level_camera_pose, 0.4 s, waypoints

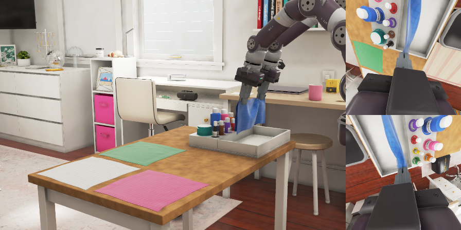R 362 267 1760, -20 97 15, -77 -25 59, 2. L 267 264 1628, -21 97 16, 77 26 -59, 2. Base. Camera 465, 0 19 98, 100 2 0
R591567690480597515423475559002 L567566657479597516577526441002 B500500500

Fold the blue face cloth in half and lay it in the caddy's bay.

R589569692480597515423475559000 L565568659479597516577526441000
